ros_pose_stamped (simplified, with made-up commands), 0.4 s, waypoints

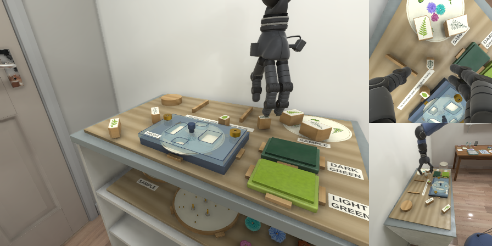R 846 -454 98, -2 -2 -100, -78 -62 3, 91, tips 0 -58 177, 15 56 178, -15 56 179. Camera 321 -587 276, 70 57 -43, 61 -79 -5
pose: {position: {x: 0.8460, y: -0.4543, z: 0.0984}, orientation: {x: 0.901, y: -0.434, z: -0.006, w: 0.012}}
gripper: {position: 0.0908}
thumb: {thumb_x: 0.0000, thumb_y: -0.0577, thumb_z: 0.1768}
index: {index_x: 0.0152, index_y: 0.0556, index_z: 0.1783}
middle: {middle_x: -0.0152, middle_y: 0.0555, middle_z: 0.1786}

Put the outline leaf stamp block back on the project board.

pose: {position: {x: 0.8167, y: -0.4279, z: 0.1743}, orientation: {x: 0.900, y: -0.435, z: -0.010, w: 0.014}}
gripper: {position: 0.0990}
thumb: {thumb_x: 0.0000, thumb_y: -0.0618, thumb_z: 0.1762}
index: {index_x: 0.0152, index_y: 0.0606, index_z: 0.1780}
middle: {middle_x: -0.0152, middle_y: 0.0606, middle_z: 0.1784}
